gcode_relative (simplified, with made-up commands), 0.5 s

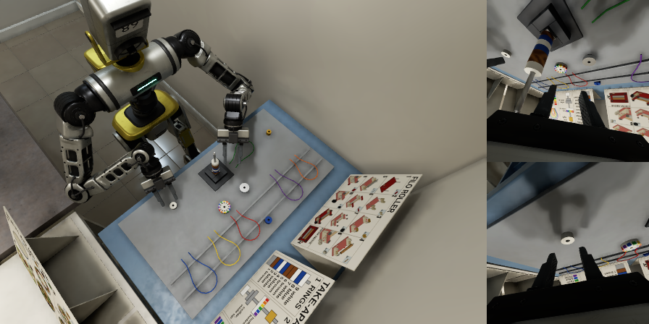R 377 -188 67, 59 -16 -79, 26 96 0, 42. L 459 68 164, 48 -49 -73, 71 71 -1, 42. Base. Camera 734 -232 984, -26 35 -90, 72 69 6

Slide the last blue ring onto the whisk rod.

T2 G91 G1 X117.6 Y-18.1 Z-33.1 A1.7 B2.3 C23.5 S41.9
